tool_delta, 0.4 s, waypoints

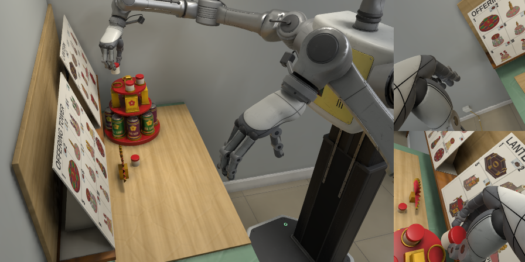R -304 602 1270, 0 100 -1, -40 -1 -92, 26, tips 15 29 134, 26 70 135, 6 72 135, -12 46 60. L 123 433 516, 0 100 0, 90 0 43, 104, tips 9 10 133, 25 -112 135, 7 -113 135, -11 -113 131. Base. Camera 948, 2 59 81, 100 -4 0

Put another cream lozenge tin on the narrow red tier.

R491489545501500500485t497518495i499493498m500490497r500500500 L500500500500500500500 B500500500
